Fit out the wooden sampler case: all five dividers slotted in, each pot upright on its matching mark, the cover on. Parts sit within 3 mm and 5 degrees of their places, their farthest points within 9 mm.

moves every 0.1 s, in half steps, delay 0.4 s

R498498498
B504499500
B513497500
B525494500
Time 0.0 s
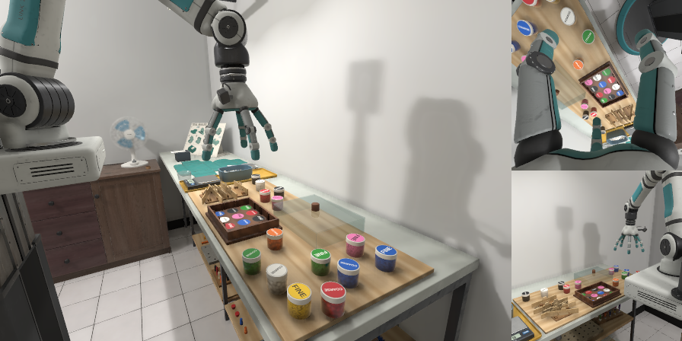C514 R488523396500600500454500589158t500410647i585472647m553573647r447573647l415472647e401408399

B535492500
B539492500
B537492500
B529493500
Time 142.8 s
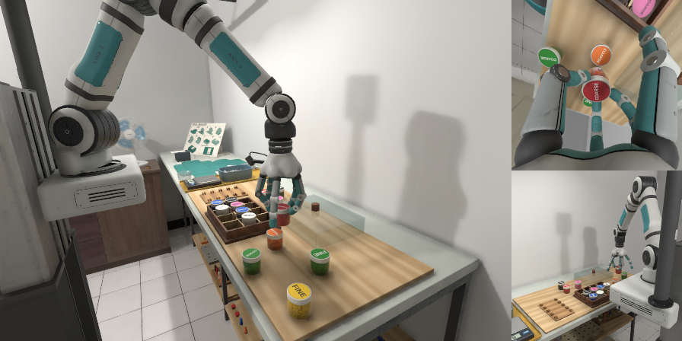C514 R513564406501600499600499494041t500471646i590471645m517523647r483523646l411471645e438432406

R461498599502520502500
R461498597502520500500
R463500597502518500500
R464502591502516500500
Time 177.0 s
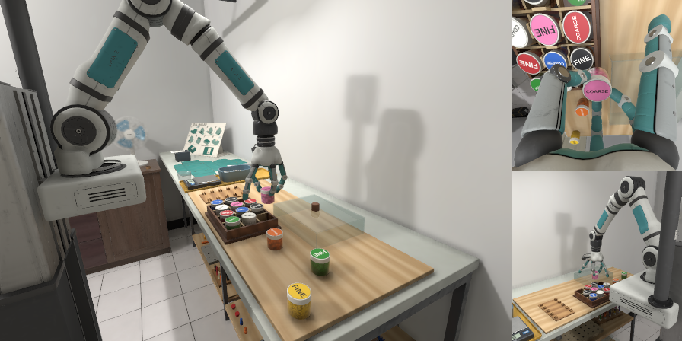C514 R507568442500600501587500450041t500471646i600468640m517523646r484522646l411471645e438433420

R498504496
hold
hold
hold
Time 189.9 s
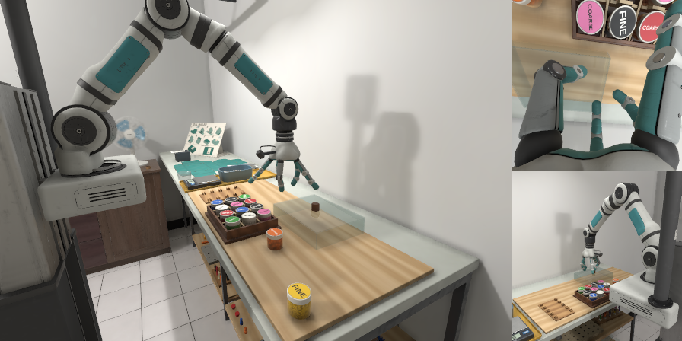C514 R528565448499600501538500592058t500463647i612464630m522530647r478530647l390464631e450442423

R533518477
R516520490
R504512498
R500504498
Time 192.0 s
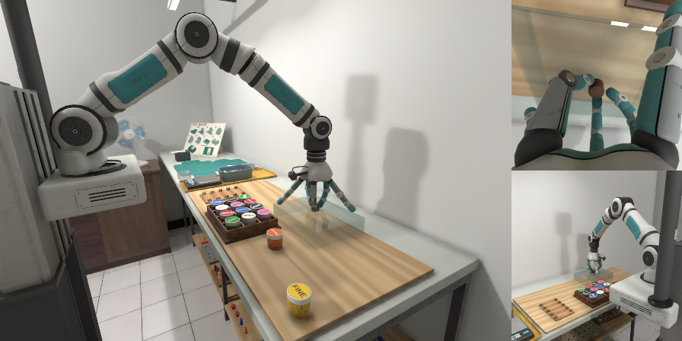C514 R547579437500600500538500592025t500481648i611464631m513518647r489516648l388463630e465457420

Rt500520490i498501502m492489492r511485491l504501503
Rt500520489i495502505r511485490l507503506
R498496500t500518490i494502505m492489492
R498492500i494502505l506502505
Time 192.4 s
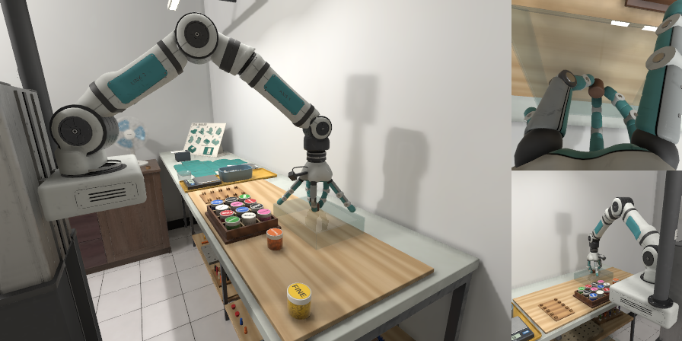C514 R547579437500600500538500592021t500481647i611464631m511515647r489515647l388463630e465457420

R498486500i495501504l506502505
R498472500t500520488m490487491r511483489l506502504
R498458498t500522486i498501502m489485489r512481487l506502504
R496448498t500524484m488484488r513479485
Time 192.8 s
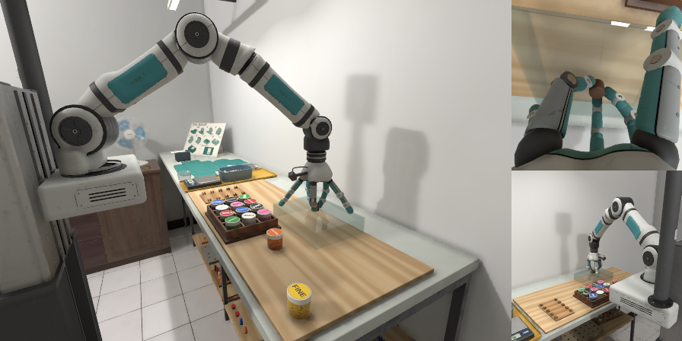C514 R547579437500600500538500592020t500483647i604466637m511515646r490515647l395466636e465457420

R490446500l505502503
R482448502
R476454505i501499499l504501502
R468460505t500523485l503501502
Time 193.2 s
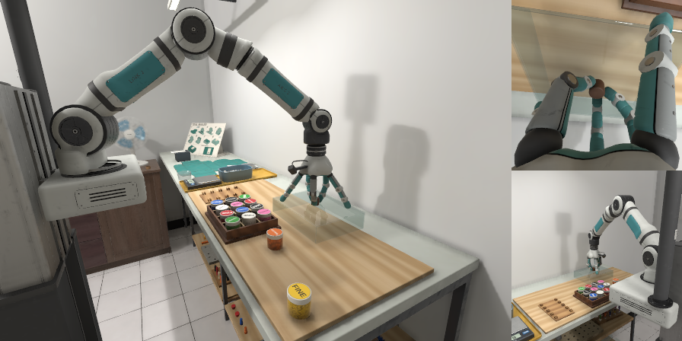C514 R546572437500600500538500592019t500483646i600468640m511515646r490515647l402468641e462453420

R460466505
R452472507
R446478509
R438484510
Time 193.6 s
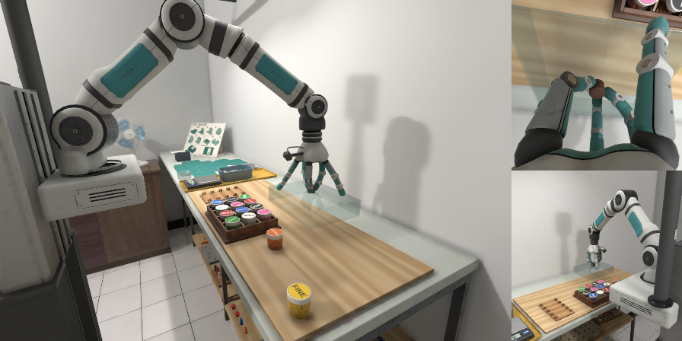C514 R542562438501600500538500592019t500483646i598468642m511515646r490515647l406470643e456446419

R432490512l499500499
R418494514
R406496515
R396496517l502500501
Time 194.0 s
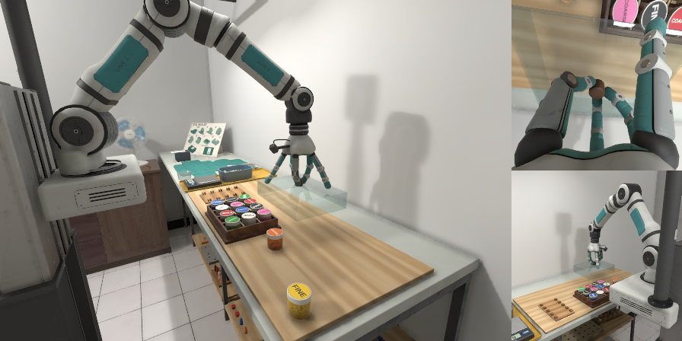C514 R530558440501600500538499592019t500483646i597468642m511515646r490515647l407470644e447439419

R394498519
R394500519
R398502517
R414504512500500502500
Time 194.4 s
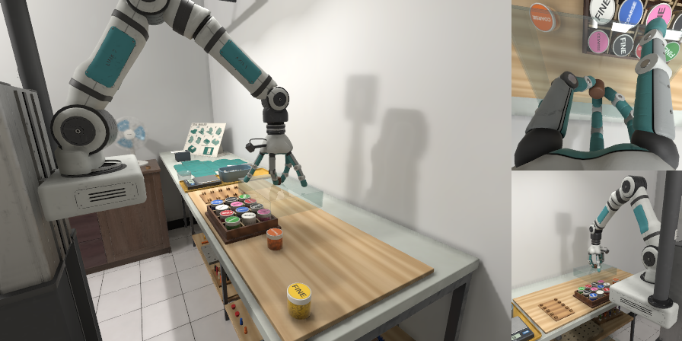C514 R511558444501600500538499592019t500483646i597468642m511515646r490515647l407470644e435431419

R432508510
R458516507
R478518503
R492512498
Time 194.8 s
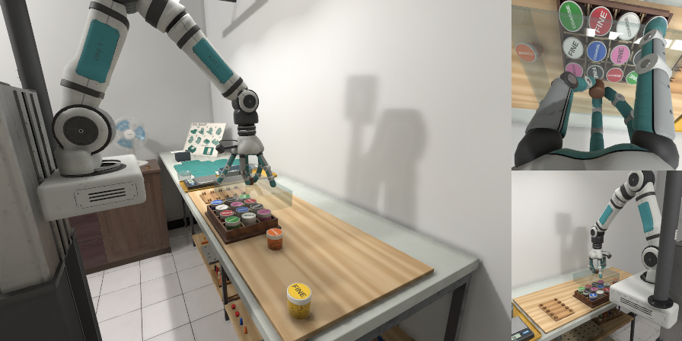C514 R488559449501600500538500592019t500483646i597468642m511515646r490515647l409470645e422425418

hold
hold
R500498498
hold
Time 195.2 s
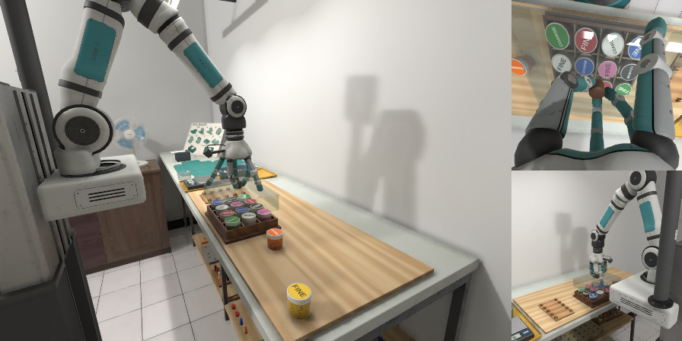C514 R483562450500600500538500592019t500483646i597468642m511515646r490515647l409470645e421425419

hold
hold
R498502496500500498500
R498506496
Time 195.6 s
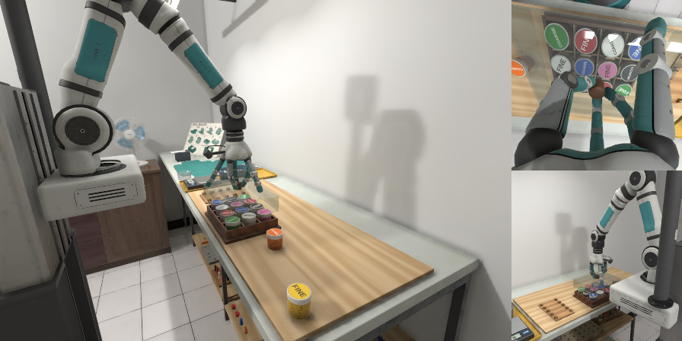C514 R483563450500600500538500592019t500483646i597468642m511515646r490515647l409470645e421425419

R498508498498500496500
R498508498498500496500
R498508498500500496500
R500508498
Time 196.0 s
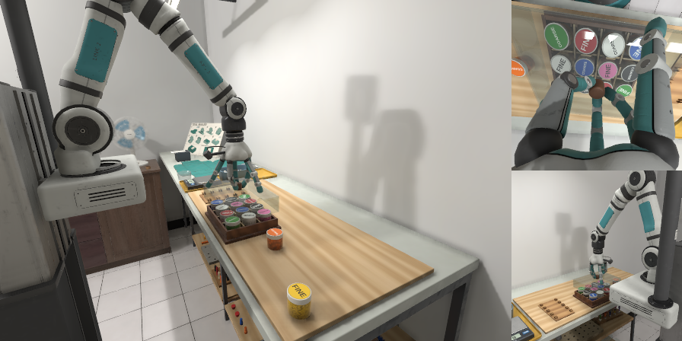C514 R483564449501600500538500592019t500483646i597468642m511515646r490515647l409470645e422425419

R500508496
R500508496
R498508498
R498508498
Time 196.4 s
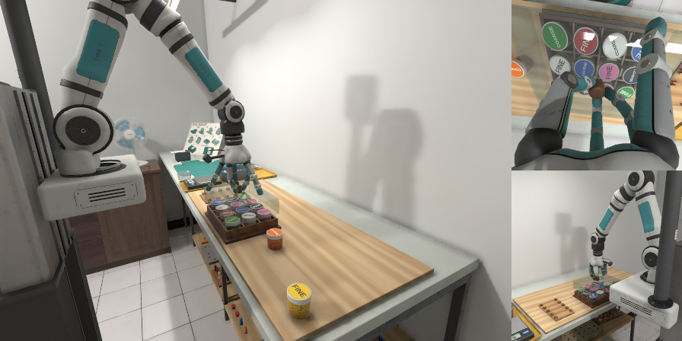C514 R483566450503600499538500592019t500483646i597468642m511515646r490515647l409470645e423426420

R498508498
R500508496
R500506498
R498506498
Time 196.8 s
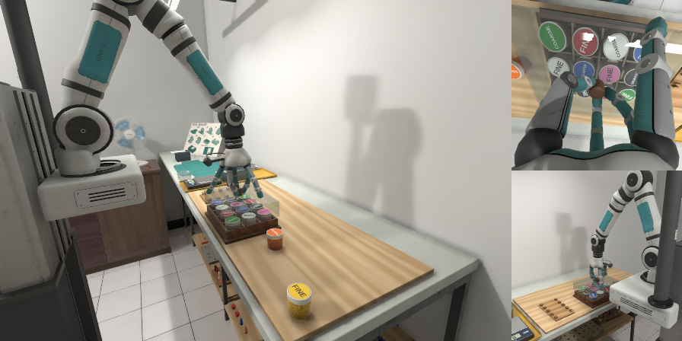C514 R483569450503600499538500592019t500483646i597468642m511515646r490515647l409470645e424427421

R498508498
R498510496
R500508498
R500508498
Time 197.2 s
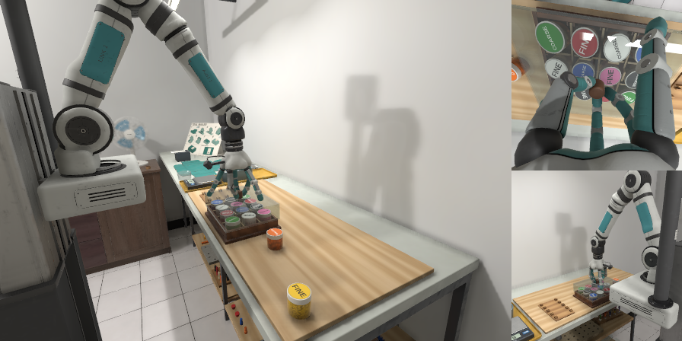C514 R483571450503600499538500592019t500483646i598468642m511515646r490515647l409470645e426427422

R500508498
R498508498
R498508498
R498506496
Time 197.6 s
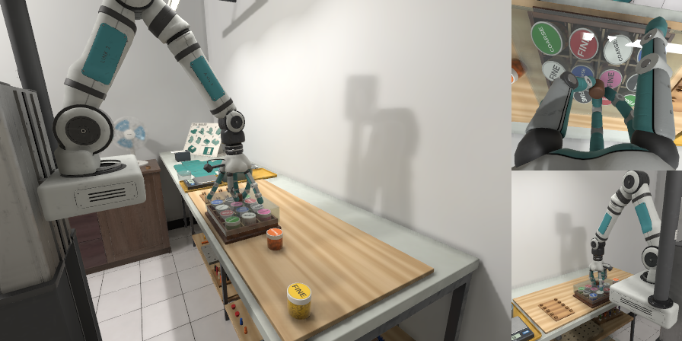C514 R483574450503600499538500592019t500483646i598468642m511515646r490515647l409470645e428428423

R500506496
R500504498
hold
hold
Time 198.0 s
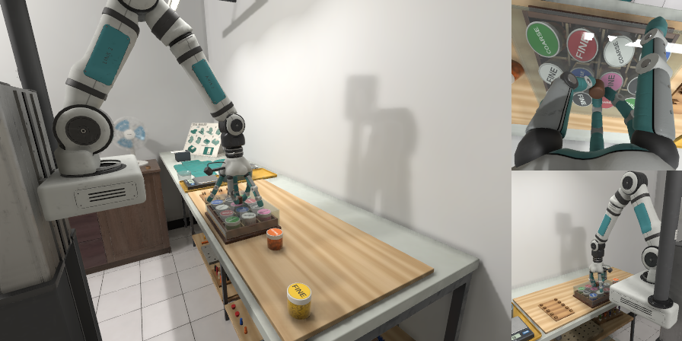C514 R483576449503600499538500592019t500483646i598468641m511515646r490515647l409470645e430429424

R498500498t499519489i501500499m491486491r510482489
R498502498t500507496i501500500m496495497r504493496
Rt500499500m500501500r500501500
Ri501499499
Rm501501500r500501500
Rt500500499i499500501
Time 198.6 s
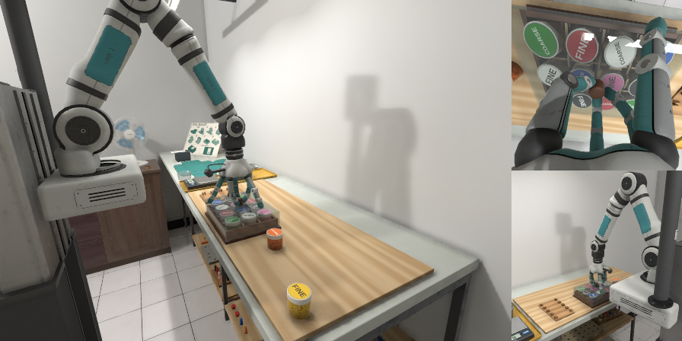C514 R483577450504600499538499592020t500483647i596469642m511515646r490515647l409470645e431430424

Rt500498500m502502500r499502500
R500496498t500494500i505499497m504505500r495506499l494498496
R500478498t500489500i509498494m506508500r492509499l488496492
R498454496t500489500i510497492m507509500r492510499l484495489
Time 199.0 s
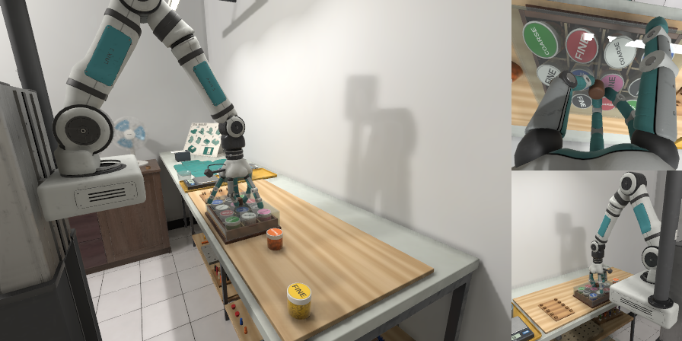C514 R483577450503600499538500592024t500481647i597468642m512516646r489517648l409470645e431430424

R498428496t500489500i508497493m507510501r493509500l486495490
R498410498t500490500i507498494m507510501r494508500l490497492
R500406498t500490500i506498495m507510500r494508500l494498495
R500412498t500489500i504499496m507510500r494508500
R500432498t500489500i504499497m507510500r493509500
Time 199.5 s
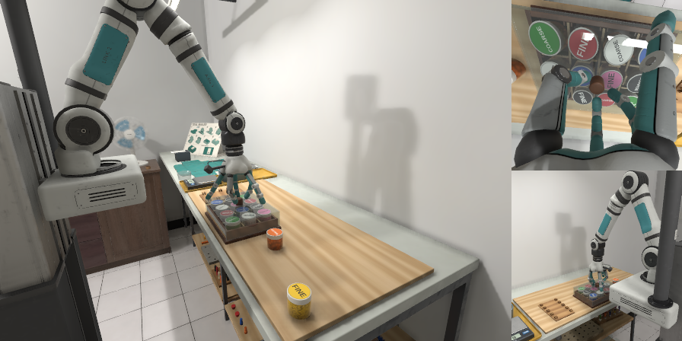C514 R483571449503600499538500592046t500469647i604466637m518525646r482525646l396466636e424426421

R500456498t500489500i504499496m507509500r493509500l499500499
R500478498t500493500i507498494m504506500
Rm501502500
Ri504499496
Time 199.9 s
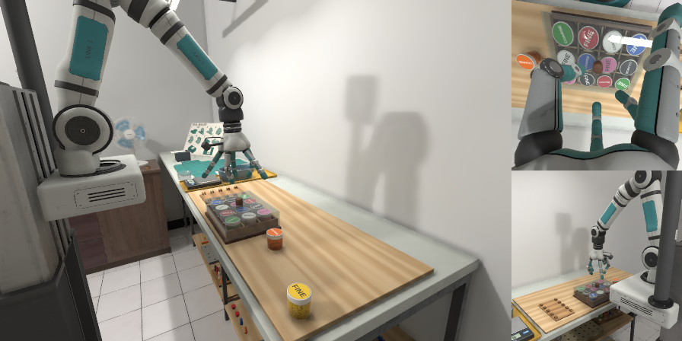C514 R483551450504600499538499592073t500456647i607465634m527536647r475535647l388463630e411422415

Ri503499497
hold
hold
hold
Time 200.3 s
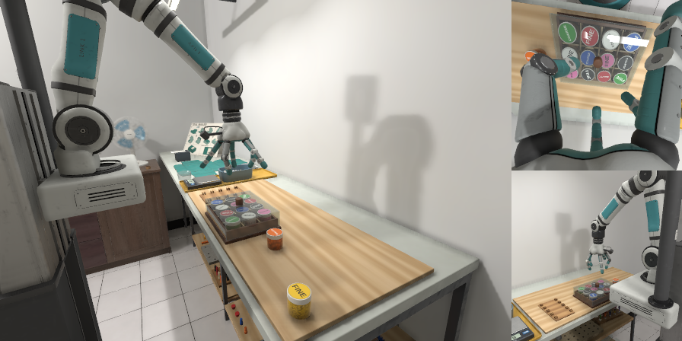C514 R483547449504600499538500592090t500447647i611464631m531543647r469542646l387463629e410422414

hold
hold
hold
hold
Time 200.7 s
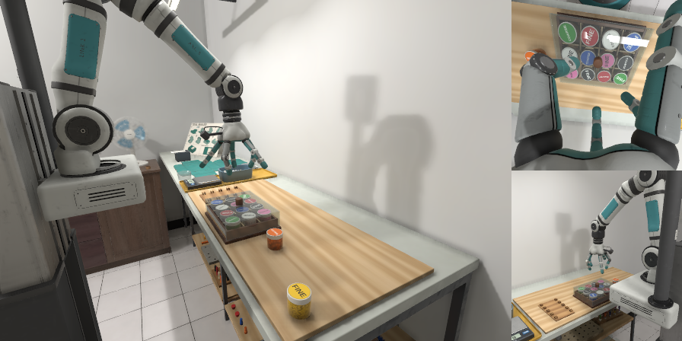C514 R483548449503600499538500592090t500447647i612464630m531543647r469543646l387463629e410422414

hold
hold
hold
hold
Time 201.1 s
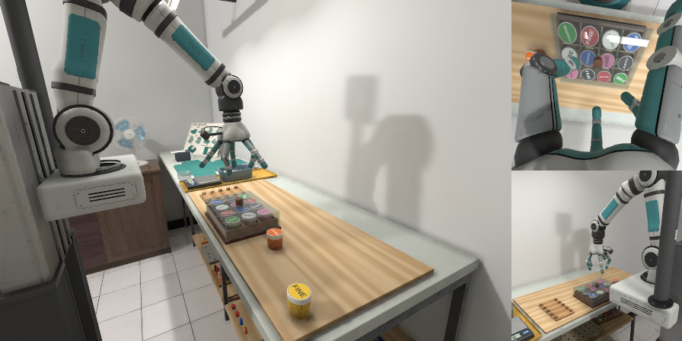C514 R483548449503600499538500592090t500447647i612464630m531543647r469543646l387463629e410422414

done
